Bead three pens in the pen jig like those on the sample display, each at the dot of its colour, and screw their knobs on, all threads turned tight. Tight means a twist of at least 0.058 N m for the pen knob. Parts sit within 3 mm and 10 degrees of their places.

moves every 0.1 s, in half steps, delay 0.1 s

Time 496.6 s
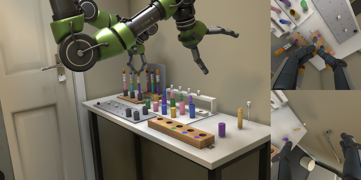C514 R567531483577558526561421495126t500425646i512574647m488574647e460519441 L499564611500600500401500517004t500512646i512490647m488490647e444487564

L498498501499592498500t500494497i500503498m500503498
L498498501502614499500t500492497i500505498
L498498501502628499500t500495498i500504499
L498498501503634501500t500495498
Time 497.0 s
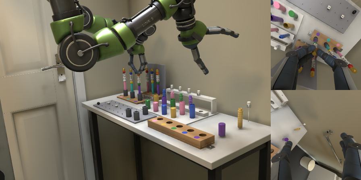C514 R567531483577558526561421495126t500425646i512574647m488574647e460519441 L499564611501600499420501561002t500510645i512491646m488489646e439494559

L500498500503636501500t500494498i500504499m500505498
L500498500503636501500t500495498i500503499
L500498500502636499500t500494497i500504498
L500498500502636499500t500493497m500506498
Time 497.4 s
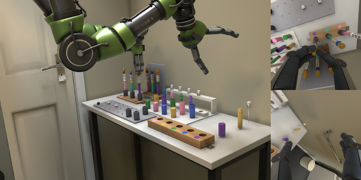C514 R567531483577558526561421495126t500425646i512574647m488574647e460519441 L499564611500600499494501600002t500509645i512492646m488489646e425506551

L500498500502636499500i500504498
L501498497502630499500m500507497
L500498500503594498500
hold
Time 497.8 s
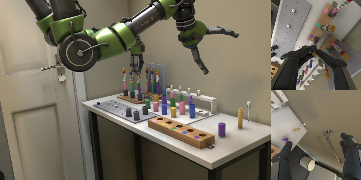C514 R567531483577558526561421495126t500425646i512574647m488574647e460519441 L500564611499600500561501579001t500509645i512492645m488490646e417510549

Lt500496498i500502499m500504498
hold
hold
Lm500504499
L497498499500490500500t500496499i500502500
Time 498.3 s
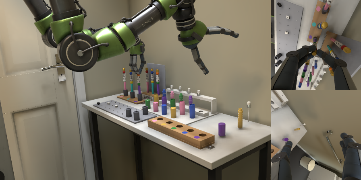C514 R567531483577558526561421495126t500425646i512574647m488574647e460519441 L500564611500600500567500574002t500509645i512492645m488489646e416511549

L496498498500472500500t500501500i500498500m500501500
L496498498498442501500t500505501i500495501m500498500
L494498499498412501500t500506501i500494501m500496500
L496498501500388500500i500494501
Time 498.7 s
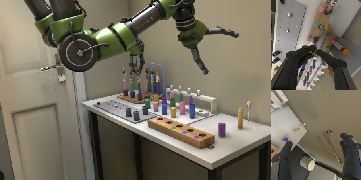C514 R567531483577558526561421495126t500425646i512574647m488574647e460519441 L500564611500600500552500585006t500512645i512490646m488488646e418510549

L496498501502376499500i500495501m500497500
L498496501502372499500t500501500i500498500m500499500
L496496501502372499500
L496496501501372502500
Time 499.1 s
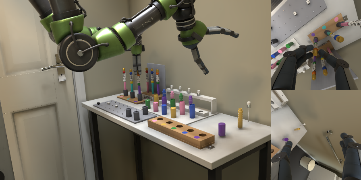C514 R567531483577558526561421495126t500425646i512574647m488574647e460519441 L499564611501600499487501599013t500516646i512485647m488485646e427505551

L494498499501370502500
L496496498501370502500
L496498498500370500500
L494496499498394501500
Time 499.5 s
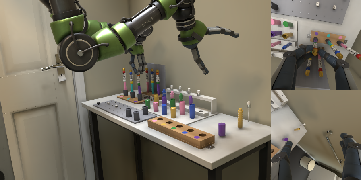C514 R567531483577558526561421495126t500425646i512574647m488574647e460519441 L499564610501600500424501565013t500516646i512485647m488485646e438495558

L494496499498432501500
hold
hold
L497498499500498500500
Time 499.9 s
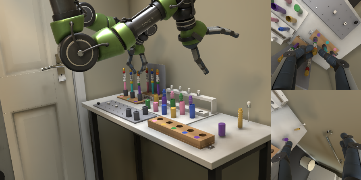C514 R567531483577558526561421495126t500425646i512574647m488574647e460519441 L498564610500600500405500532013t500516646i512485647m488485646e442490561

hold
hold
Lt500495500i500504500m500504500
Li500505500
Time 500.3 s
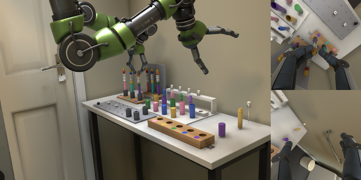C514 R567531483577558526561421495126t500425646i512574647m488574647e460519441 L498564610500600500405500531013t500516646i512485647m488485646e442490562

Lt500495500i500505500m500504500
Lt500494500i500505500m500505500
Lt500499500i500505500m500505500
Lt500497498i500502499m500501499
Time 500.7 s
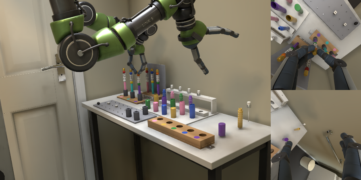C514 R567531483577558526561421495126t500425646i512574647m488574647e460519441 L498564611500600500405500531004t500511646i512490647m488489647e442490562

Lt500493496i500505497m500504497
Lt500487494i500508496m500507496
Lt500487494i500510496m500509496
L499496498500506500500
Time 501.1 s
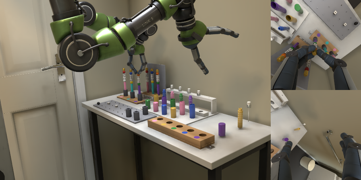C514 R567531483577558526561421495126t500425646i512574647m488574647e460519441 L499564611500600500405500531001t500509645i512491646m488490646e442490562

L499496498500516500500
L499498498500540500500i500507497m500510496
L498498501502564499500i500505497
L497498499500582500500
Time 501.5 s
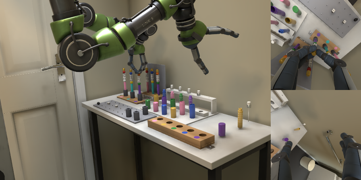C514 R567531483577558526561421495126t500425646i512574647m488574647e460519441 L499564611500600499412501547000t500508644i512494645m488490646e440493560

L497498502502588499500
L498498501502590499500
L498498501502592499500
L500498500501592502500
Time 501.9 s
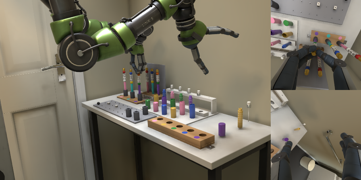C514 R567531483577558526561421495126t500425646i512574647m488574647e460519441 L499564611501600499446501584000t500508644i512494645m488490646e433500554

L500498500501592502500
L500498500502592499500
L500498500502592499500
L499498498502592499500
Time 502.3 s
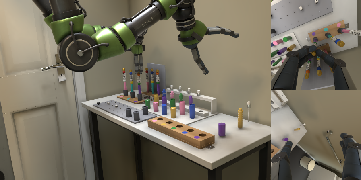C514 R567531483577558526561421495126t500425646i512574647m488574647e460519441 L499564611500600499488500599000t500508644i512493645m488490646e427505551

L500498500502586499500
L498498501502562499500
hold
L497498499
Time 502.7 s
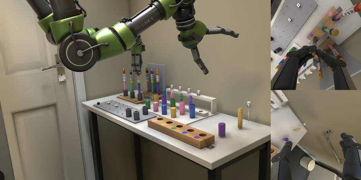C514 R567531483577558526561421495126t500425646i512574647m488574647e460519441 L500564611500600500533500594000t500508644i512493645m488490646e420509549

hold
hold
L499498498500514500500t500493497i500503499m500508497
L499498498500528500500t500498499i500501500m500503499
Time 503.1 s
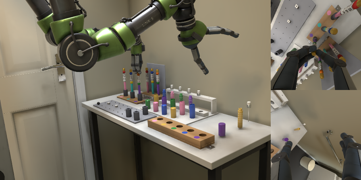C514 R567531483577558526561421495126t500425646i512574647m488574647e460519441 L500564611500600500536500593000t500508644i512493645m488490646e419509549

L497498499500540500500t500501500i500499500m500499500
L497498499500544500500t500502500i500498500m500498500
L499500498500544500500t500503500i500497500m500496500
L499500498500540500500t500504500i500496500m500495500
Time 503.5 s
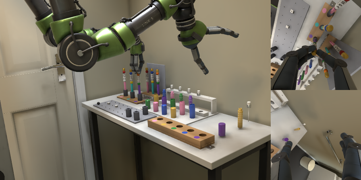C514 R567531483577558526561421495126t500425646i512574647m488574647e460519441 L500564611500600500556500583004t500511645i512491646m488489646e417510549

L499498498500534500500m500495500
L499498498499526498500i500497499m500496500
L499498498499516498500t500502500i500497500m500499500
Lt500502501i500497501
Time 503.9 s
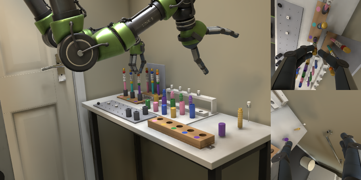C514 R567531483577558526561421495126t500425646i512574647m488574647e460519441 L500564611500600500569500572011t500514645i512487645m488484646e416511549

Lt500503501m500501501
Li500498501m500500501
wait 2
L497498499500482500500
L497498499500460500500
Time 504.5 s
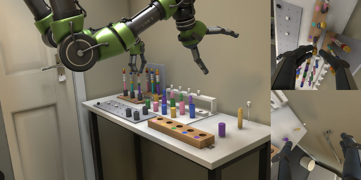C514 R567531483577558526561421495126t500425646i512574647m488574647e460519441 L500564611500600500570500572015t500517646i512485646m488484647e416511549

L497498499500438500500
L497498499500428500500
L497498499500444500500
L497498499
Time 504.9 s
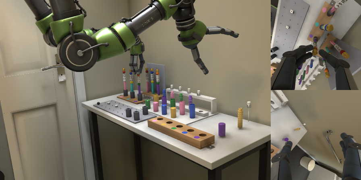C514 R567531483577558526561421495126t500425646i512574647m488574647e460519441 L500564611500600499543500590015t500517646i512485646m488484647e419509549

hold
hold
hold
L497498499501480502500t500499500m500501500
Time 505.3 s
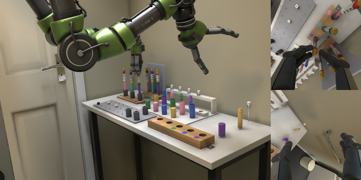C514 R567531483577558526561421495126t500425646i512574647m488574647e460519441 L500564611500600500535500594015t500517646i512485646m488484647e419509549

L497498499501458502500t500496498i500502499m500503499
L497498499500424500500t500499500i500499500m500501500
L494500499500400500500i500501500m500501500
L496498498500382500500
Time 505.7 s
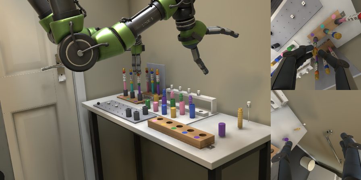C514 R567531483577558526561421495126t500425646i512574647m488574647e460519441 L499564611500600499502501600013t500515645i512485646m488485647e424507550

L494498499501376502500
L494496499501374502500
L494498499501374502500
L496498498501372502500
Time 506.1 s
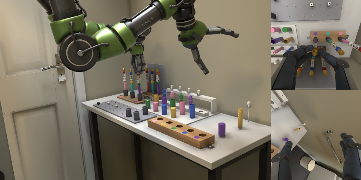C514 R567531483577558526561421495126t500425646i512574647m488574647e460519441 L499564611500600499437501578013t500516646i512486646m488485647e434499555

L496496498501378502500
L494496499501412502500
L494496499
hold
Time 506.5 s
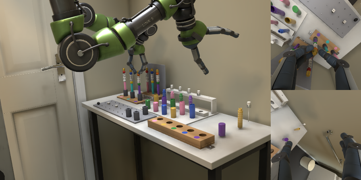C514 R567531483577558526561421495126t500425646i512574647m488574647e460519441 L499564611500600500406500533013t500516646i512486646m488486647e442490561

hold
hold
hold
Lt500495500i500504500m500505500
hold
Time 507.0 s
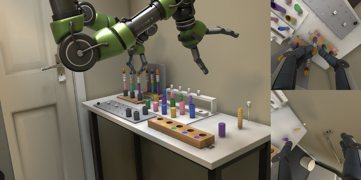C514 R567531483577558526561421495126t500425646i512574647m488574647e460519441 L498564610500600500405500532013t500516646i512486646m488486647e442490562

Lt500495500i500504500m500505500
Lt500495500i500504500m500505500
Lt500499500i500504501m500501500
Lt500495498i500503499m500504498
Lt500490495i500506497m500507496
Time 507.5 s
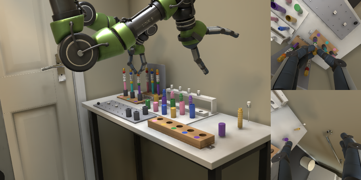C514 R567531483577558526561421495126t500425646i512574647m488574647e460519441 L498564610500600500405500532004t500511646i512490647m488490647e442490562

Lt500486493i500508495m500510495
L499498498500502500500i500508496
L499496498500508500500m500511496
L500496500500526500500t500489495
